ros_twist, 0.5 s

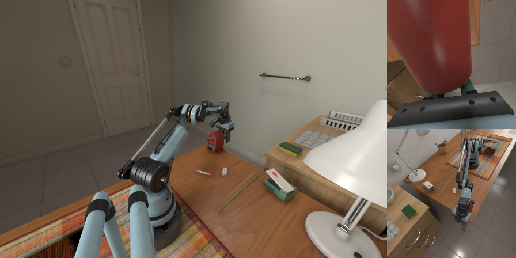R 434 412 42, 14 4 -99, -39 92 -2, 34. Camera 24 -351 502, 24 87 -42, 96 -26 0

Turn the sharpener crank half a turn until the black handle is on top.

twist: {linear: {x: -0.003, y: 0.003, z: -0.003}, angular: {x: 0.03, y: 0.03, z: 0.00}}
gripper: {position: 0.010}
